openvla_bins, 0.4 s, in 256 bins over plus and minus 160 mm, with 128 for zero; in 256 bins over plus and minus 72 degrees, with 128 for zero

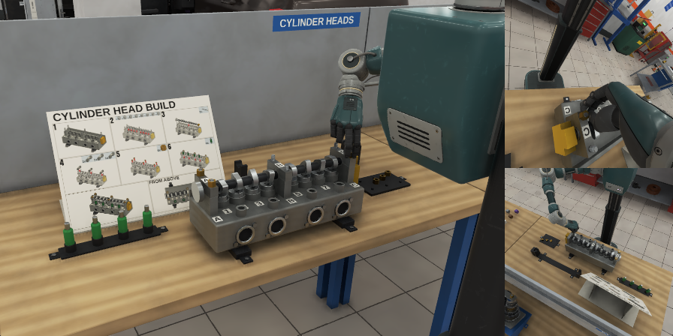R 249 -43 1232, -3 91 41, -21 40 -89, 0, tips 6 53 118, 26 56 125, 8 58 126, -10 42 56, -22 42 51. Base. Camera 640, 3 -91 -42

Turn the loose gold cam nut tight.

129 128 128 127 166 146 0 128 128 128 128 128 128 128 127 127 128 128 128 128 128 128 128 128 128
